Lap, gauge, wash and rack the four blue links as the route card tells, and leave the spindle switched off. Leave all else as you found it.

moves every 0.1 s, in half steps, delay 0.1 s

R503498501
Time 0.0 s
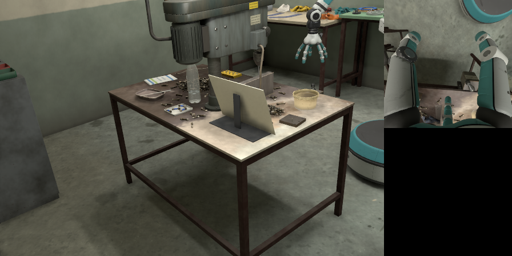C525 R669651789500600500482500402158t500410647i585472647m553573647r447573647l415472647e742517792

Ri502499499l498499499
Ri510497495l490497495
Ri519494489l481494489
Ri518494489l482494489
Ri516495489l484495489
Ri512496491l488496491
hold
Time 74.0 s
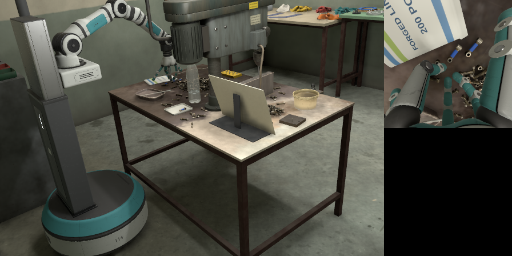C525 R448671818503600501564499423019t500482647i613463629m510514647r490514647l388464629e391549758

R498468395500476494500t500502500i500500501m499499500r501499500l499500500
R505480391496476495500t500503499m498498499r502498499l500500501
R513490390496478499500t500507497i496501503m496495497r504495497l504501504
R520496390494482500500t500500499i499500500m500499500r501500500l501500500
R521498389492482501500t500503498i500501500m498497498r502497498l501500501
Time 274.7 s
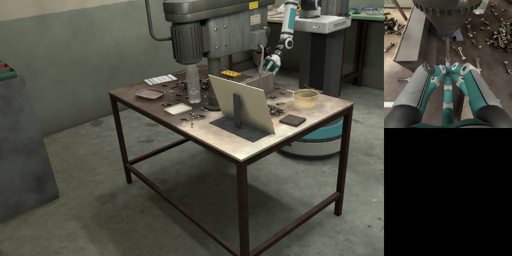C525 R589663755438560450501565576007t500487645i513497646m507509646r494508647l489497647e654536829

Rt498505497
R501494502t498505497
R501486504t498505497
R501476504t498505497
R501468504t498505497
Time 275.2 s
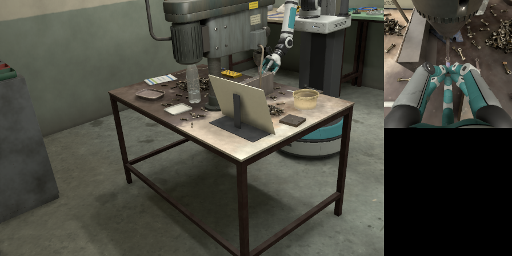C525 R589661756438560450501565576007t500487645i513497646m507509646r494508647l489497647e655535830

R501470504t498505497
R501480504t498505498
R501500504t498506497
R501518504t498505497
R501526504t498506497
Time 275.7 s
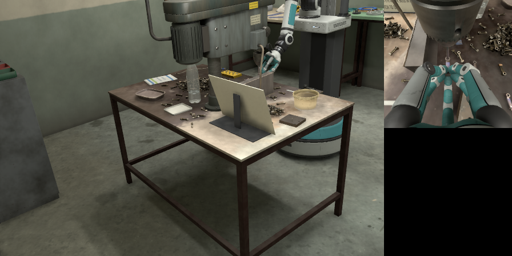C525 R589658756438560450501565576007t500487645i513497646m507509647r494508647l489497647e656532832

R501526504t498507496i487505492m486484486r509486490l519509486
R501510504t498508495i485506490m485483484r509485489l521510484
R501488504t498509494i484507489m484482483r510484488l522511483
R503474503t498509495m484482484
R503468503t498509495r510485489
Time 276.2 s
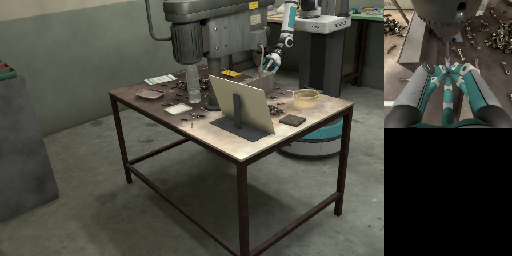C525 R589660756438560450501565576006t500487645i512497646m507509646r495508647l489497646e655535830

R503474503t498509495
R501490504t498509495
R501510504t498509495
R503524503t498509495i485506490
R503524503t498509495
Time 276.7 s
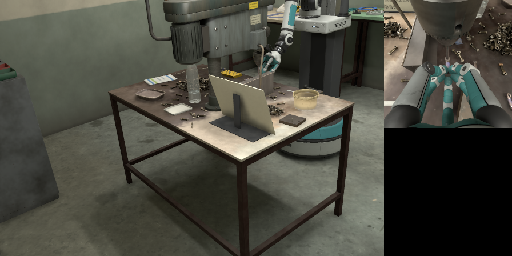C525 R589659756438560450501565576006t500487645i512497646m507509646r495508647l489497646e656532832

R501518504t498509495
R501500504t498509495l522512483
R503480503t498509495
R503470503t498509495
R501468504t498509495m483483484
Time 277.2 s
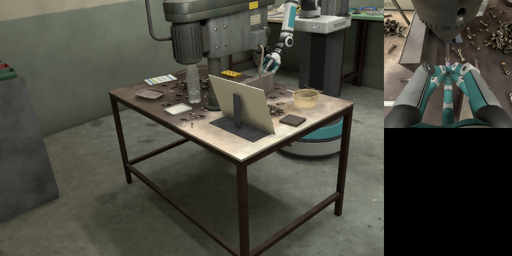C525 R589660756438560450501565576006t500487645i512497646m507509646r495508647l489497646e655534831

R501482504t498509495
R503502503t498508495l523512482
R503520503t498508495
R501528504t498508495r510484488
R501520504t498508495
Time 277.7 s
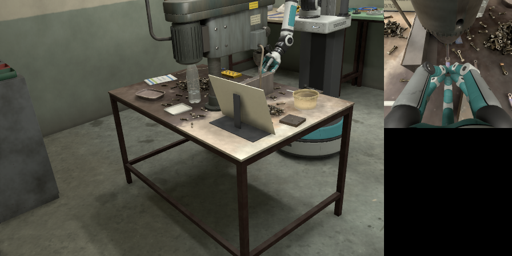C525 R589660756437560450501565576006t500487645i512497646m507509646r495508647l489497646e655533831

Rt498508495
R503488503t498508496
R503474503t498508495
R501470504t498508495i486507490
R501474504t498508495
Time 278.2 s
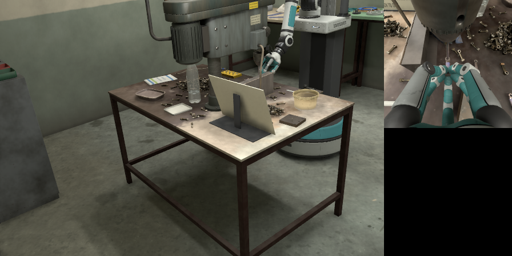C525 R589659756437560450501565576006t500487645i512497646m507509646r495508647l489497646e655533831

R503492503t498508496r509485489
R503512503t498508496i486507491
R501526504t498508496
R501528504t498508495r510484488l523511482
Rt498508495
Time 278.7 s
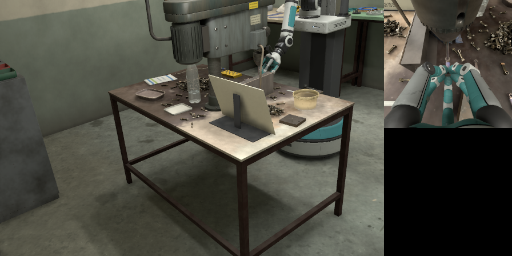C525 R589661756438560450501565576006t500487645i512497646m507509646r495508647l489497646e655534831

R501494504t498508495
R501476504t498508496r509485489
R501468504t498508496
R503472503t498508495
Rt498507496i487506492m484485486r509486490l520510485
